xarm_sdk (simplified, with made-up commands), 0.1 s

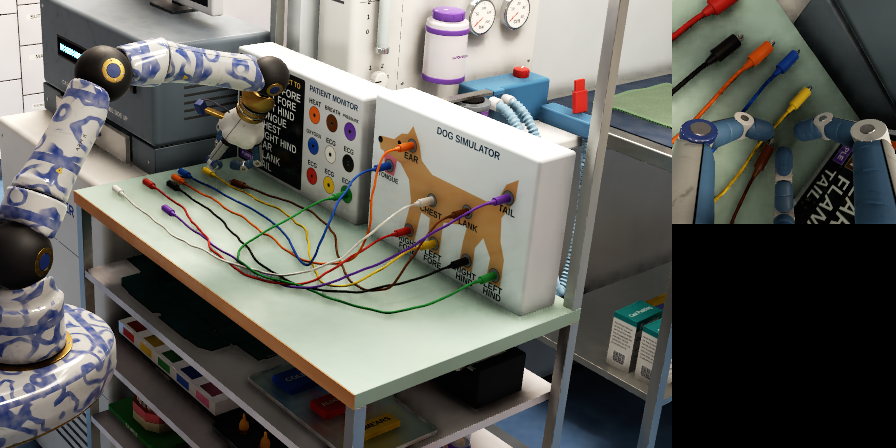R 575 203 43, -7 52 -85, 94 32 13, 22, tips 0 -19 133, 16 9 133, -17 10 133. Base. Camera -543 -1580 842, 57 72 -40, 80 -60 5
arm.set_servo_cartesian([574.8, 202.9, 43.4, 171.6, -30.9, 113.2])
arm.set_gripper_position(134)
arm.move_thumb(0.0, -19.3, 132.6)
arm.move_index(16.4, 9.5, 132.7)
arm.move_middle(-16.9, 9.5, 132.6)
base.move(0.0, 0.0, 0.0)

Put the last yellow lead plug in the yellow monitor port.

arm.set_servo_cartesian([574.8, 217.3, 40.8, 167.9, -28.3, 121.5])
arm.set_gripper_position(136)
arm.move_thumb(0.0, -19.6, 132.4)
arm.move_index(16.5, 9.5, 132.6)
arm.move_middle(-16.8, 10.1, 133.2)
base.move(0.1, 0.0, 0.0)
